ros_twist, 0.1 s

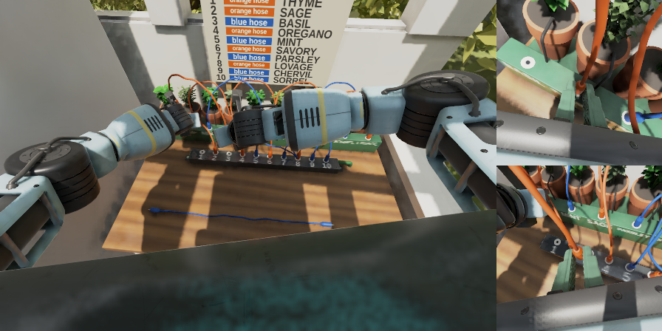R 561 -5 171, 66 25 -71, 34 -94 -1, 12. L 727 146 80, 71 7 -71, 10 -100 0, 12. Base. Camera 102 -9 621, 60 -7 -80, -12 -99 0

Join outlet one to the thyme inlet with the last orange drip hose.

right_twist: {linear: {x: 0.000, y: 0.000, z: 0.000}, angular: {x: 0.00, y: 0.00, z: 0.00}}
right_gripper: {position: 0.000}
left_twist: {linear: {x: -0.001, y: 0.000, z: 0.020}, angular: {x: 0.00, y: 0.00, z: 0.00}}
left_gripper: {position: 0.000}
cmd_vel: {linear: {x: 0.000, y: 0.000}, angular: {z: 0.00}}
